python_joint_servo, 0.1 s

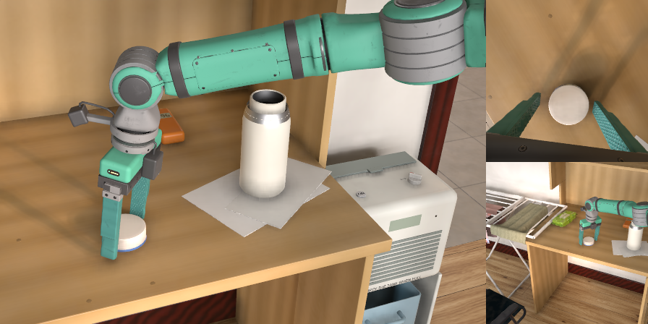R joints 4 77 -95 25 87 -68 14, 883 108 19, 13 2 -99, 12 -99 0, 100. Camera 395 863 683, 31 -80 -51, -92 -38 4
arm.servo_j([0.078, 1.337, -1.661, 0.428, 1.525, -1.192, 0.247])
arm.gripper.move(0.100)

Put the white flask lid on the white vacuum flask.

arm.servo_j([0.041, 1.335, -1.650, 0.353, 1.534, -1.199, 0.206])
arm.gripper.move(0.060)
